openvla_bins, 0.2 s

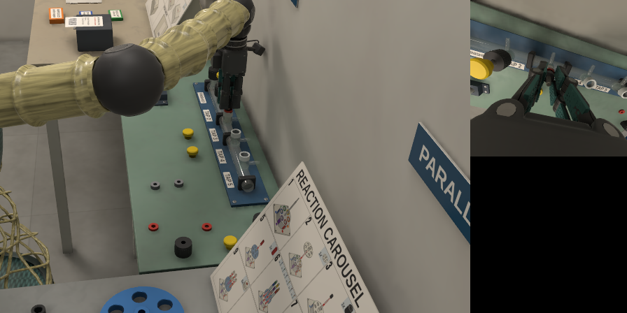R -15 -142 1533, -7 81 58, 20 58 -79, 16. Camera 881, 7 -81 -58

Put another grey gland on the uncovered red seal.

128 132 131 128 128 128 27
